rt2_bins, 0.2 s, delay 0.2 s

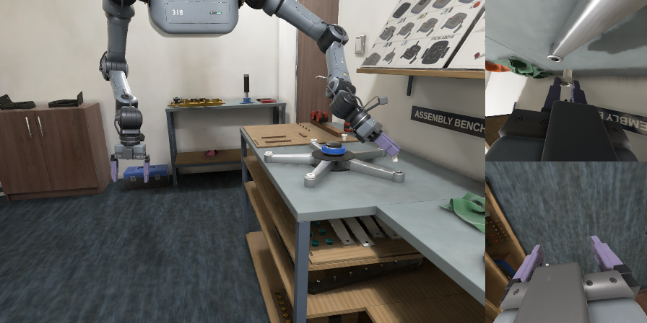R 172 -295 -11, 4 -11 -99, -21 -97 10, 94. L 524 502 90, 57 52 -63, -68 74 -1, 23. Base. Camera 1268 -228 363, -91 29 -30, 31 95 -3

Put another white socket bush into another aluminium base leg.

0 128 128 128 128 128 128 0 134 127 128 129 128 127 254 128 128 128
